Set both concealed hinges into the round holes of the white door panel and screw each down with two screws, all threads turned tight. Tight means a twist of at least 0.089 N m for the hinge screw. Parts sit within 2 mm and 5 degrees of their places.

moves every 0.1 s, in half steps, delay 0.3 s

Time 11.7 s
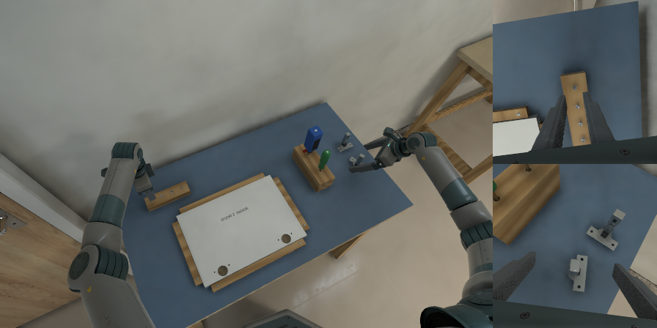C559 R614759415458585531561501579128e661699311 L414754373500600500455500590028e418677287

hold
hold
R499496498500500500460
R499496498500500500460
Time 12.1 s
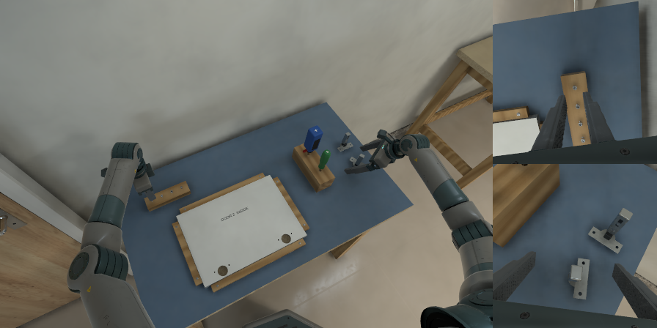C559 R613763416459586532561500579128e658701311 L414754373500600500455500590028e418677287

R499496498500500500460
R499496498500500500460
R499496498500500500460
R499498498500500500460
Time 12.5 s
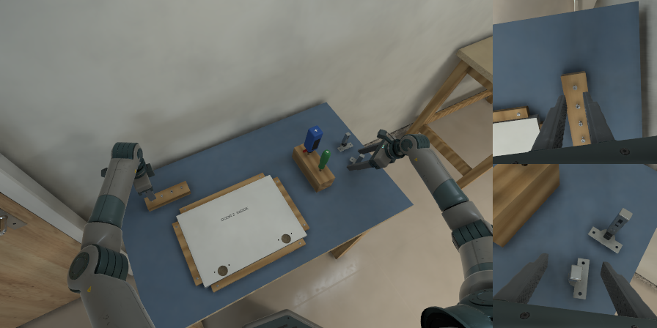C559 R613763417459586531561500579086e658701312 L414754373500600500455500590028e419677287

R499498498500500500464
hold
R499494498
R499480496
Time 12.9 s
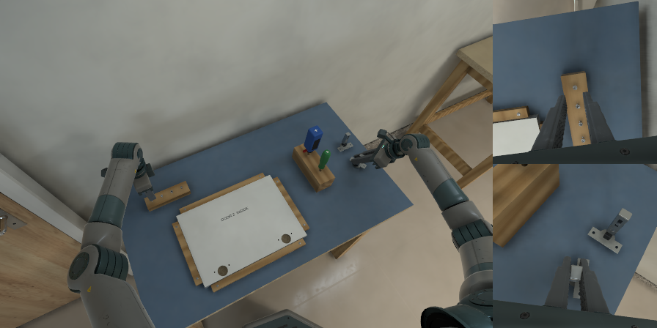C559 R613763417459586531561500579014e658701312 L414754373500600500455500590028e419677287

R497462493502498499500
R487446471501490497500
R472438442499478496500
R455440415497468493500
R445446395497460493500
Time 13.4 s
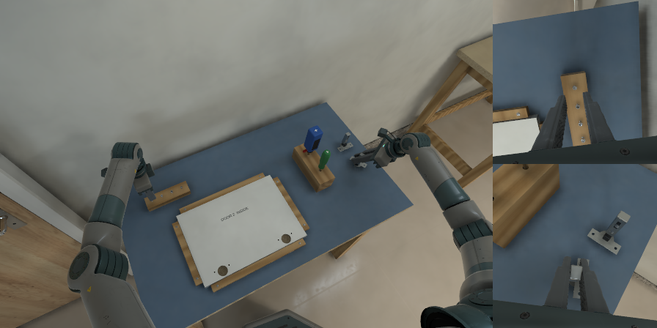C559 R612760417459586531561500579015e659700312 L414754373500600500455500590028e419677287

R438452382495456493500e526488484
R435454379496452495500
R429460381496452495500
R424468383495450498500
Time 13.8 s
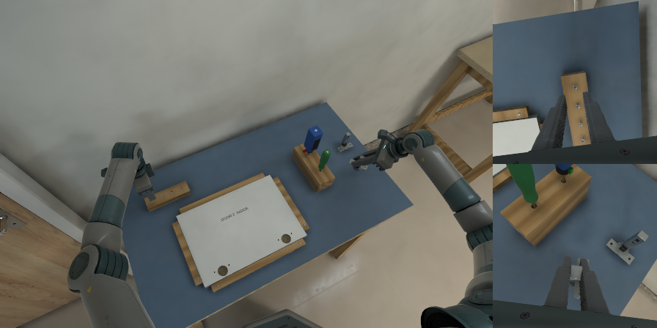C559 R606750404458587524547498588015e666697308 L414754372500600500455500590028e418677287

R413482390496448500500
R403494398496448501500
R394510406497450503500e449534524
R390522418497450503500e435542525
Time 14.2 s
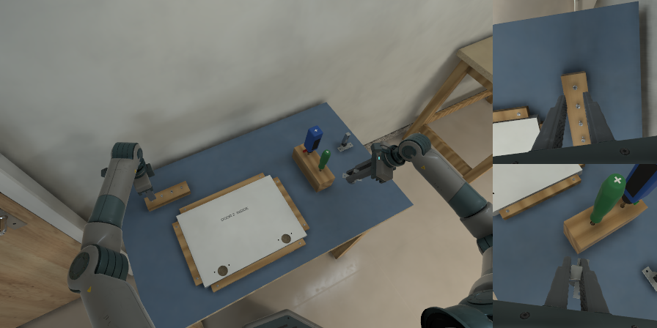C559 R594744384456589510520498598015e670695306 L414754373500600500455500590028e419677287

R385530424496452506500e424546527
R388532429498454507500e422544525
R399530436499458509500
R411526446499464509500
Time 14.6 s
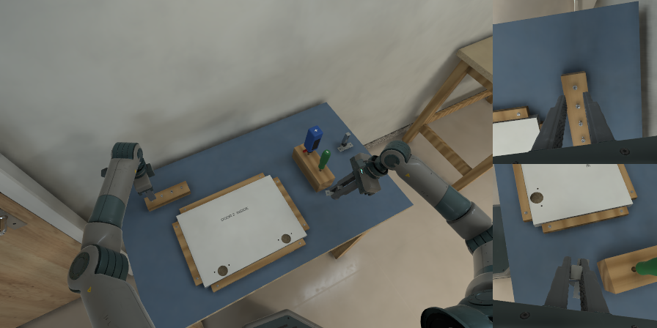C559 R576745367455589495489500599015e663699309 L414754373500600500455500590028e419677287

R432520457498474507500
R454514468500482504500
R477506483
R491500493501496502500
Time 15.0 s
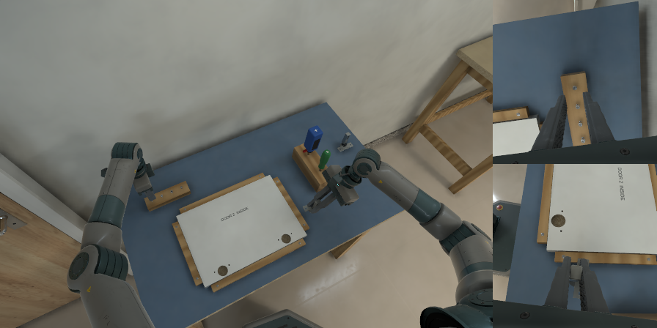C559 R557751356454587481463500593015e651706312 L414754373500600500455500590028e419677287

hold
hold
hold
hold
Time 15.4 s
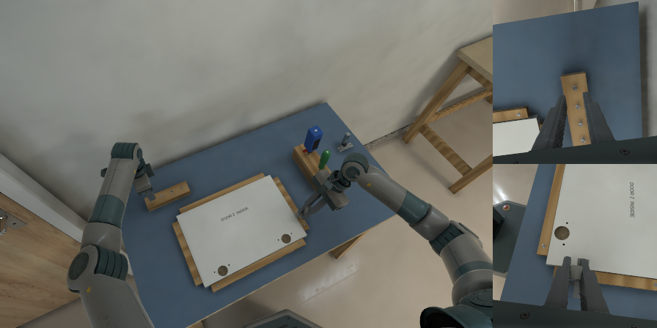C559 R551753352454586477456500590015e647708313 L414754373500600500455500590028e418677287

hold
R501500497
R504500499
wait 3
R487498483
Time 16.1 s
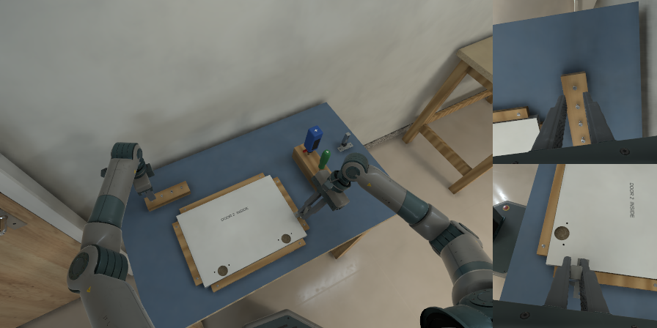C559 R551753352454586477455500590015e647708313 L414754373500600500455500590028e418677287

R475500469
R460502451
R451504439
R447504433e468530482
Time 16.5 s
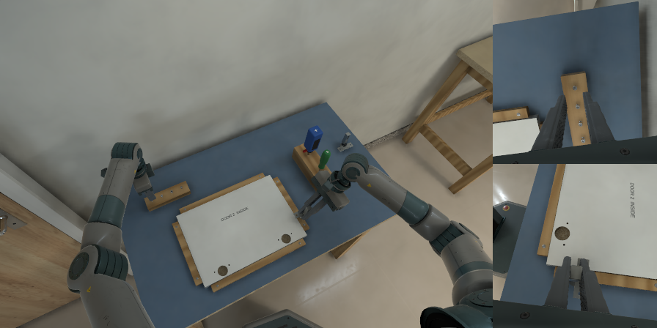C559 R551753352454586477456500590015e647708313 L414754373500600500455500590028e419677287

R447504433e465532481
R450506436498498501500e465530481
R455510442
R470516460
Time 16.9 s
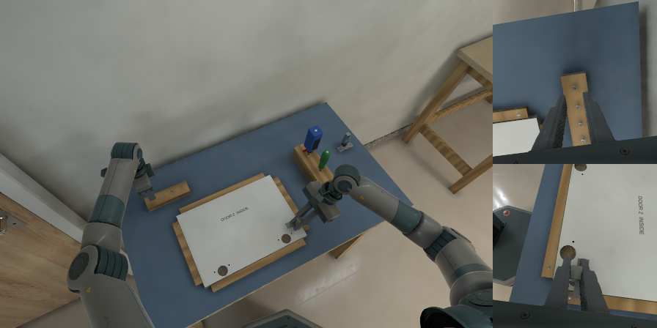C559 R542754341454586477456500590015e643712310 L414754372500600500455500590028e419677287

R484522476
R496522491
R501522497
R502520499
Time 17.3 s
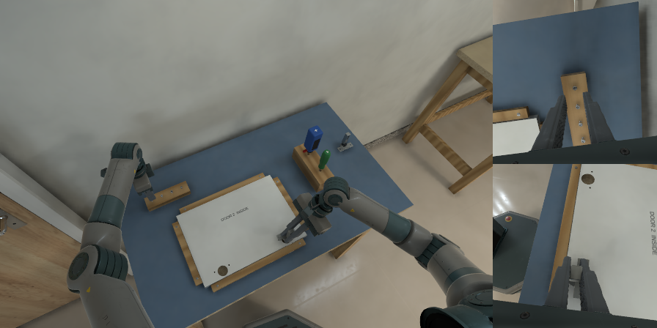C559 R535757332454586476455500589015e638717307 L414754372500600500455500590028e419677287

R501518497
R499512498
hold
hold
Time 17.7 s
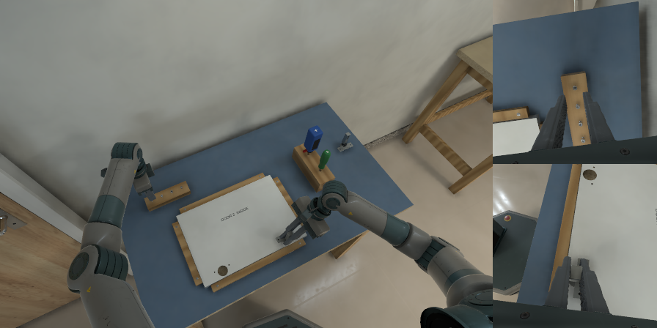C559 R534761332454585476455500589015e638718305 L414754373500600500455500590028e419677287

hold
R501500497500500500540
R501500497500500500540
R501500497500500500533
hold
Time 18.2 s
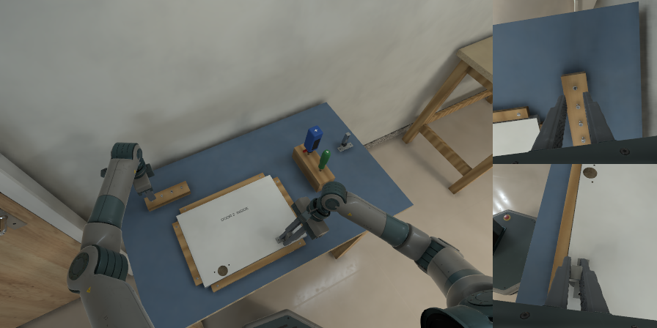C559 R534762332454585477455500589015e638718305 L414754372500600500455500590028e419677287

R501488497
R501472497
R503446501500502500500
R508420505500504500500
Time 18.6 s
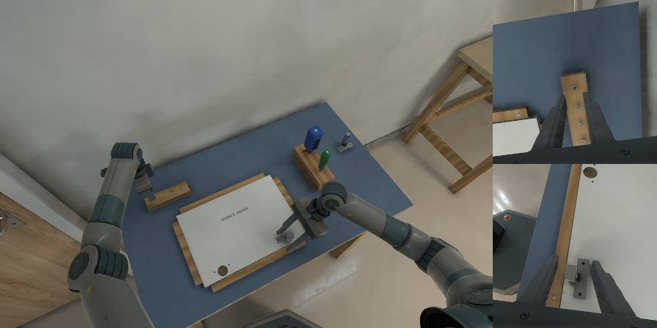C559 R534762332454586476455500589055e638718305 L414754373500600500455500590028e419677287

R531418518500512496508e516476526
R565440537501524491500e541472512
R598468555499536487506e564470495
R614484564499542487500
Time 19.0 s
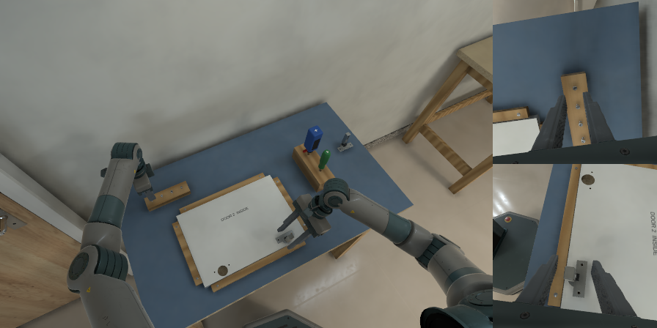C559 R535754332454586477456500590056e639716308 L414754372500600500455500590028e419677287

R620490568499546487507
R620492568502546489500
R620492568502546489506
R618490569503546490500e568462472
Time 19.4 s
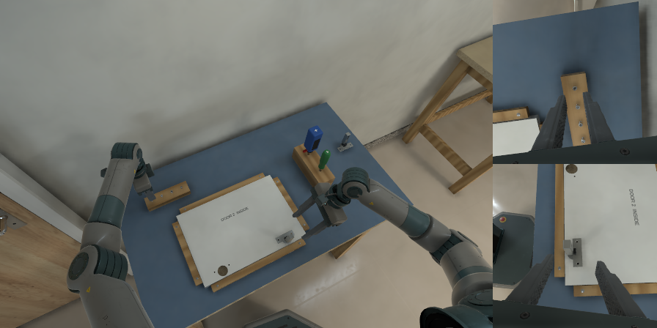C559 R549746341456589486474502596070e649711308 L414754372500600500455500590028e419677287

R615490572503548492507e560466471
R613490577504550494500e550470475
R604490589505550496507
R591490600506550498500
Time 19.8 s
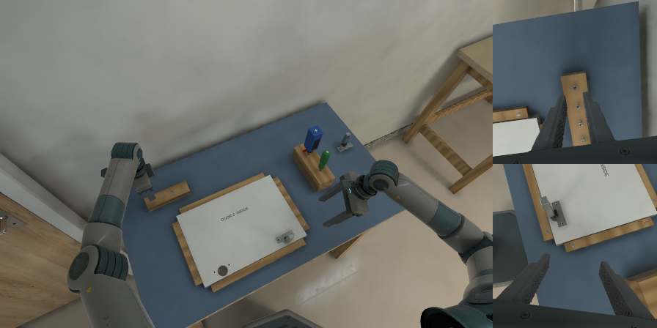C559 R571745353459591499502502600083e663703303 L414754372500600500455500590028e419677287

R577490612508550499507
R561488620506550500500
R551488628507550502507
R541488632508548503500e454514543
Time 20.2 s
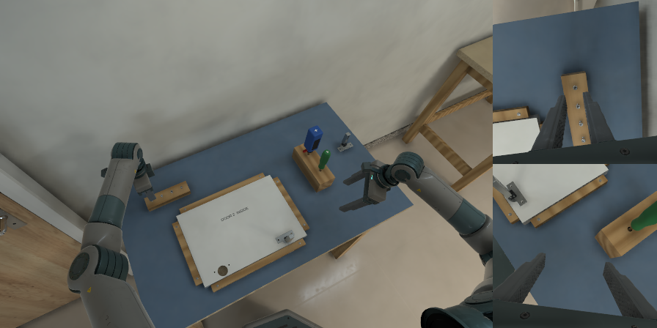C559 R590743369463592513533500595097e671698299 L414754372500600500455500590028e419677287

R537488631510548505506e448518543
R535486632511546507500e445516547
R535486632510546509507
R537486631511546511500
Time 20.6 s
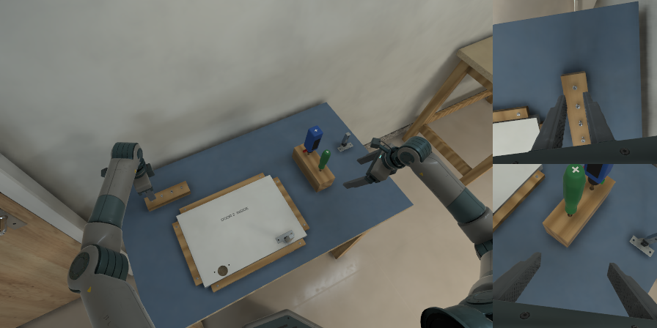C559 R600742391468591526560498580111e668698304 L414754373500600500455500590028e419677287

R532492625511542511504
R525500612510536509500
R514510589509528507500
R499520560
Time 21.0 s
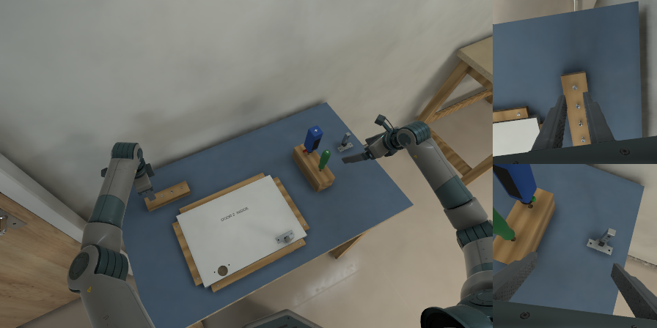C559 R607740415472588539580498560124e659700312 L414754373500600500455500590028e419677287

R493522533
hold
hold
hold
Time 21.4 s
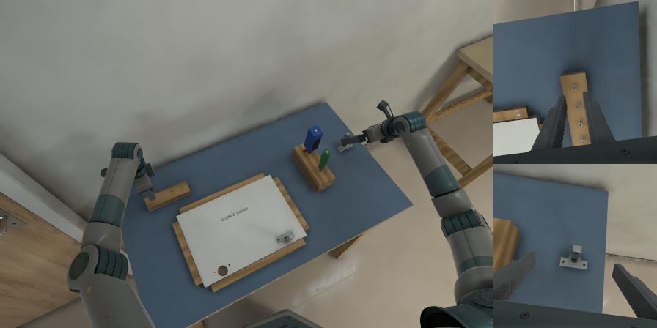C559 R611742432476585548590501544128e651700319 L414754373500600500455500590028e418677287

hold
hold
hold
R497498499
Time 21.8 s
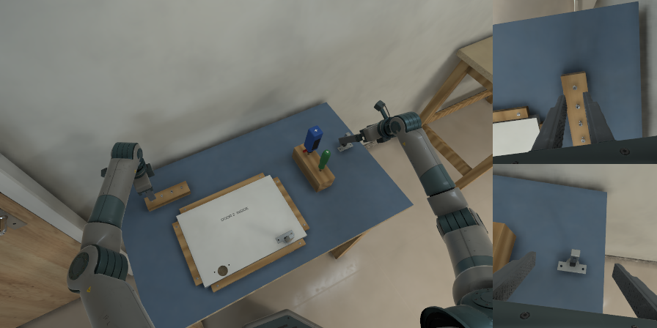C559 R610744434476584549590500544128e649700320 L414754372500600500455500590028e418677287

R497496497
hold
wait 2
R498512505
R492528514
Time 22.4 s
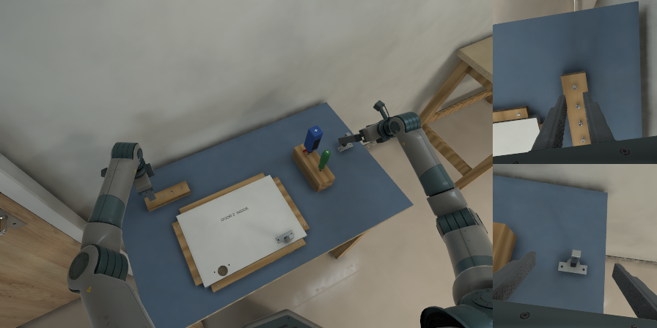C559 R609744434476584549590500544128e649701320 L414754373500600500455500590028e418677287

R488548526e454510520
R484562532500502500500
R483566534
R482562532
R485550527
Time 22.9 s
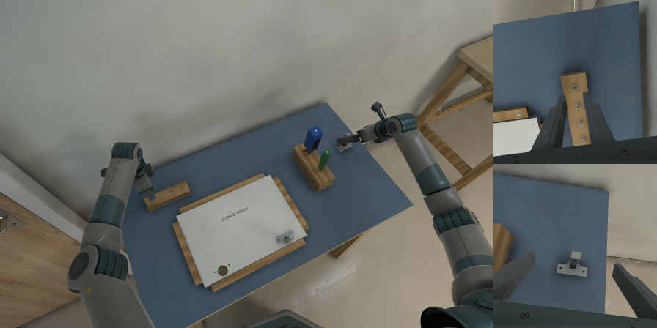C559 R609748437476584548590500544128e646701322 L414754373500600500455500590028e418677287

R489536521
R493520511
R497506503
R499500498
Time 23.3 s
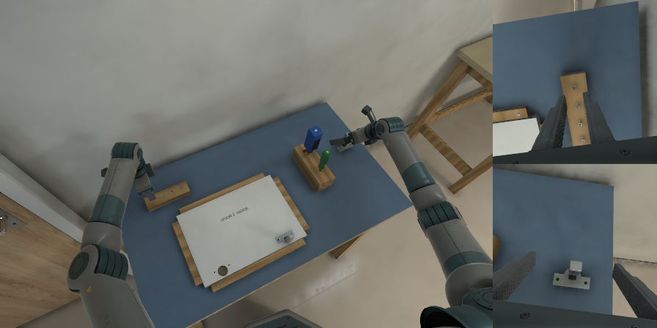C559 R606760443476584548590500543128e637702326 L414754373500600500455500590028e418677287

hold
hold
hold
hold
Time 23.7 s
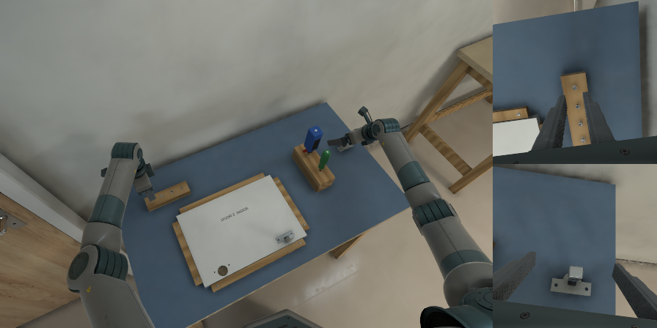C559 R605763445477584549590500543128e635702328 L414754373500600500455500590028e418677287

R501496497
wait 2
R501496497500500500460
R501498497500500500460
R501498497500500500460
R499498498500500500460
R499496498500500500460
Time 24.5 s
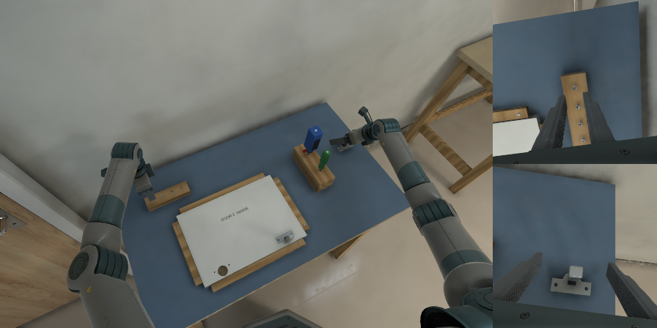C559 R605763445477584549590500543092e635702328 L414754373500600500455500590028e418677287

R499496498500500500460
R499496498500500500473
hold
R499486496
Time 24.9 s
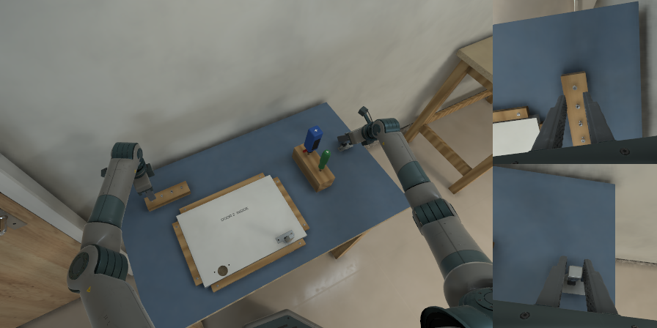C559 R605763445477584548590500543017e635702328 L414754373500600500455500590028e418677287

R498468494
R495452481500492496500
R489446455499480485500
R479448422496466478500
R468454394495456470500e546500474
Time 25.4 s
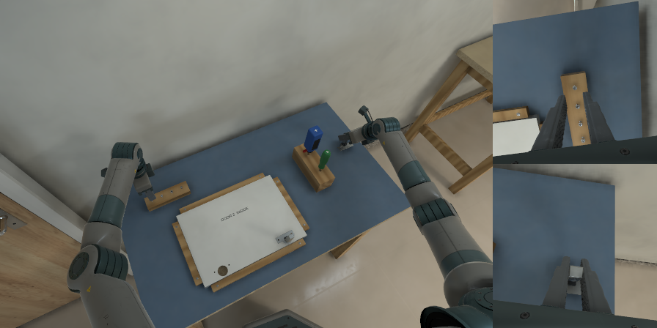C559 R605761445477584548590500543018e636701328 L414754373500600500455500590028e418677287

R464460377492446467500e546496476
R460462367491442465500
R462462367489440466500
R462464365488438468500
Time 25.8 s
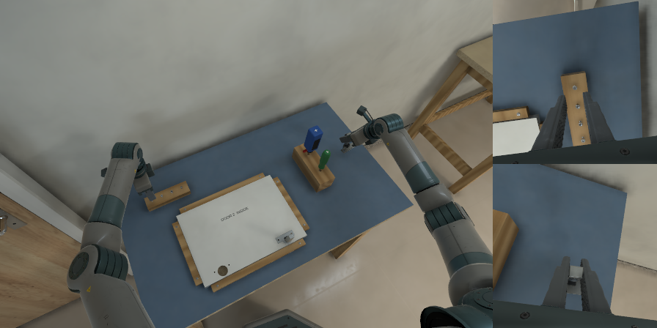C559 R602752434479587544581490558018e644701324 L414754373500600500455500590028e418677287

R462464365484436470500
R462462365483436472500e518478508
R462460365484436474500
R460462366483436477500
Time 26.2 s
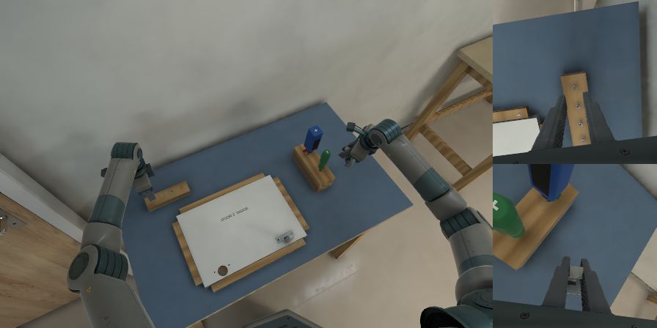C559 R595746411485593533552479583018e653699320 L414754373500600500455500590028e418677287

R460462366483434477500e505468524
R460462367481434479500e509446540
R457464371480434482500e505430552
R451470377477434485500e491428561
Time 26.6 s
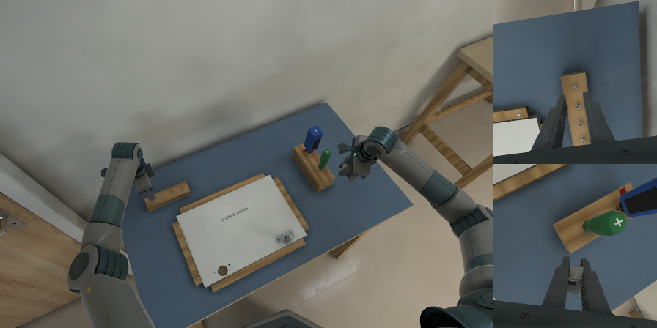C559 R588739387491598520513481597018e657695320 L414754373500600500455500590028e418677287

R438480389476434488500e467434570
R423492405476434488500e442444578
R408504421475434490500e410462579
R392514436474434493500e392472577
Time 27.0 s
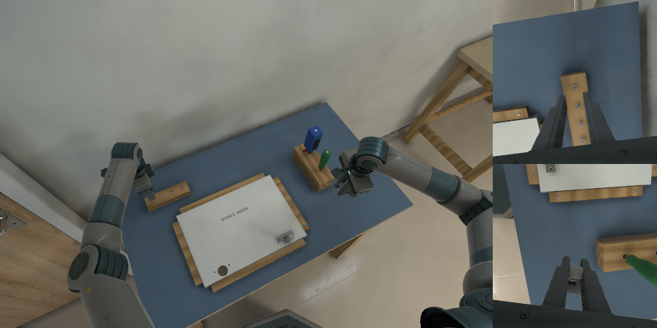C559 R580734365498600507472493596018e658684328 L414754373500600500455500590028e419677287

R383524446475434497500e373492565
R377526452474434499500e364496558
R376528455475436501500e358496549
R376528455474436504500
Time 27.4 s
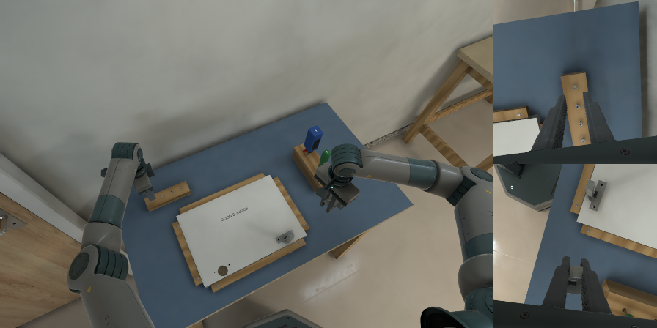C559 R568734351504600494441507580018e645677341 L414754373500600500455500590028e419677287

R378530454474438504500
R378530454471438507500
R379530456471438509500
R379528456470438511500
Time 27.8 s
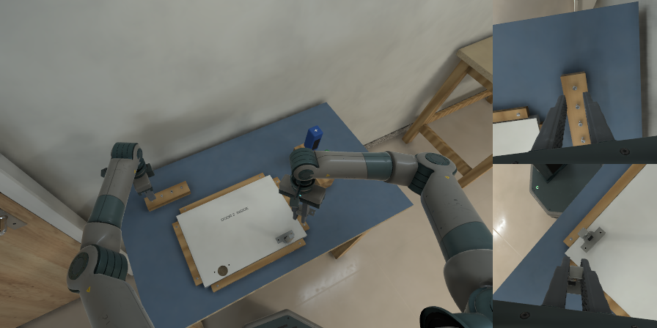C559 R546739343510598481414518548018e621676350 L414754373500600500455500590028e418677287

R379528456469440514500
R380528456468442517500
R388526459470448518500
R403522464474454516500
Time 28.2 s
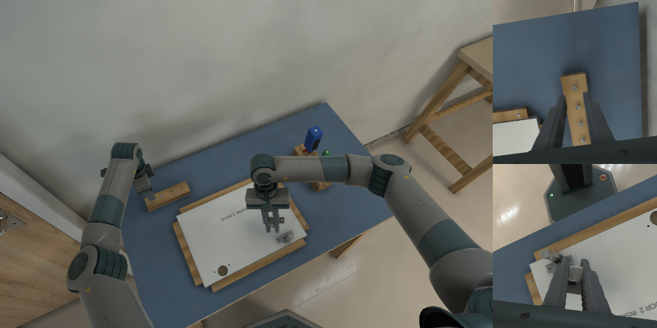C559 R521745335517592466402520503018e594680350 L414754373500600500455500590028e418677287

R425516471480464514500
R447512479485474510500
R469508486492484507500
hold
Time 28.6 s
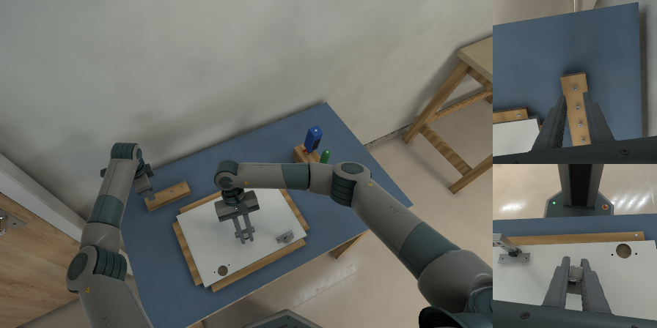C559 R502750329522587456405509471018e569682345 L414754372500600500455500590028e418677287

hold
R502498499
hold
hold
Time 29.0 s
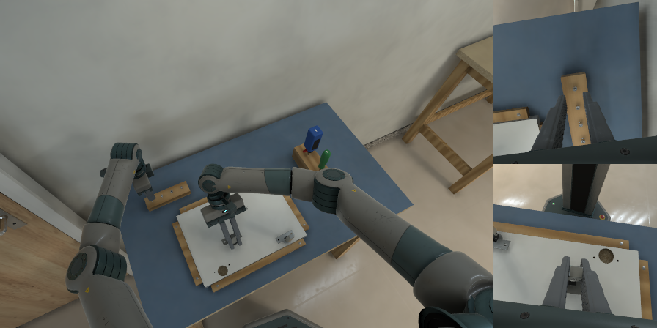C559 R493752325524584452411500455018e559682340 L414754372500600500455500590028e418677287

R495498482
R491500465
R484502442
R480502431498500501500
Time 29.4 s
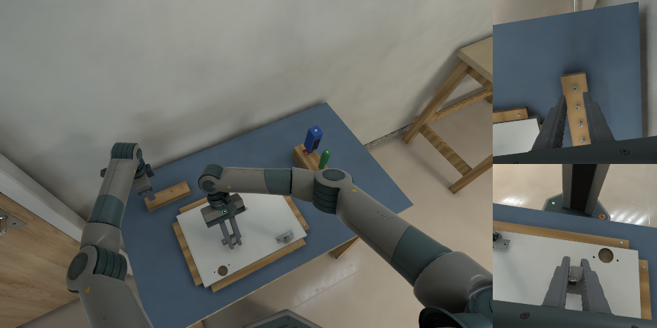C559 R493753325524584452410500455018e559682340 L414754372500600500455500590028e418677287

R477502423
R477504423
R479508427
R482512436
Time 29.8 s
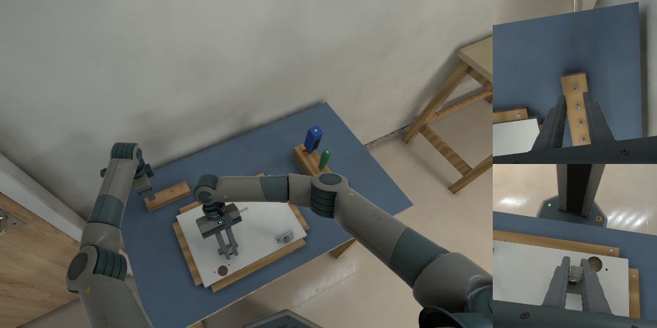C559 R489753315524584452410500455018e557684338 L414754372500600500455500590028e418677287

R489518459
R497522480
R500522496
R502520499
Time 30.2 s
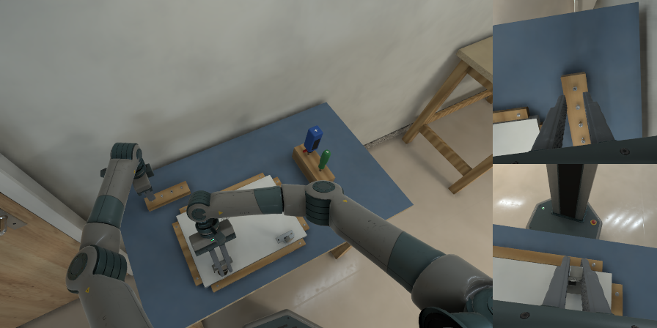C559 R485755303524584451410500455018e554687334 L414754372500600500455500590028e418677287

R502518499
R504516499e496512489
R504510499
hold
